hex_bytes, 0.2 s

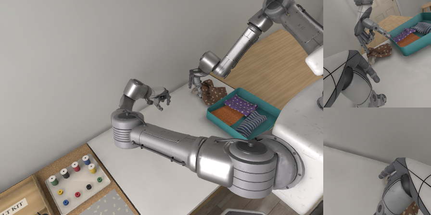R 135 842 977, -2 97 -22, -30 21 93, 73, tips 9 -10 133, 17 112 134, 7 47 81, -10 44 72. L -28 857 887, 19 98 5, -71 17 -68, 17, tips 15 -27 134, 17 -74 136, 7 -47 80, -11 -44 71. Base. Camera 1783, -4 70 71, 100 5 0

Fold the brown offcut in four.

8008008008008008004A28008008007F47F2807800800800800800800800800800800800800D6B800800800800800800800800800800800800800800800
